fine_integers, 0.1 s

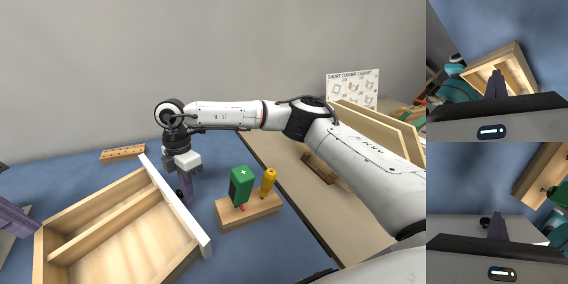R 383 -24 68, -28 0 -96, -88 -40 26, 0. L 375 305 145, -32 -40 -86, 94 -3 -33, 0. Base. Camera 151 -26 472, 73 -23 -64, -30 -95 0
38347,-2437,6843,24835,-16166,-3588,0,37490,30498,14488,20666,21500,-8134,0,0,0,0

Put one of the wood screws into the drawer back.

38354,-2437,6864,24836,-16173,-3606,23,40565,28970,15147,22476,20357,-6553,500,9,-4,-2
